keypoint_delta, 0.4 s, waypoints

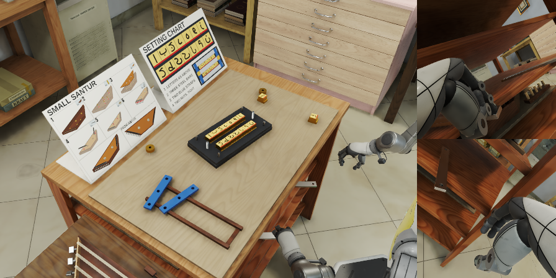R 630 1337 1205, -8 100 4, -86 -9 50, 41, tips 14 23 134, 26 79 135, 7 80 135, -11 43 71. L 285 1367 868, -13 71 69, 35 68 -64, 0, tips 22 -47 87, 23 -42 130, 7 -47 81, -11 -43 72. Base. Camera 1843, 0 70 72, 100 0 0

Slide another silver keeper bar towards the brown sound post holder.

R500500500t500500500i500500500m500499500r500500500 L500498500500500499500500499t500499500i498502499m500500500r500500500 B500500500
